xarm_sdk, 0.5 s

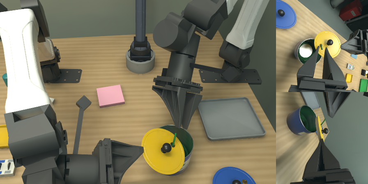R 429 -9 983, -17 92 -35, 13 37 92, 0. L 375 85 1000, 68 -20 -70, 24 -84 48, 17. Camera 716 -9 1442, -70 0 -71, 0 100 0
right.set_servo_cartesian([429.3, -9.0, 983.0, 110.7, -10.8, -173.7])
right.set_gripper_position(4)
left.set_servo_cartesian([374.9, 85.4, 1000.0, 145.6, -32.0, 35.7])
left.set_gripper_position(193)

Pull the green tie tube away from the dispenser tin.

right.set_servo_cartesian([429.3, -8.9, 983.1, 110.7, -10.7, -173.6])
right.set_gripper_position(0)
left.set_servo_cartesian([381.8, 74.0, 982.0, 148.0, -30.6, 33.5])
left.set_gripper_position(190)
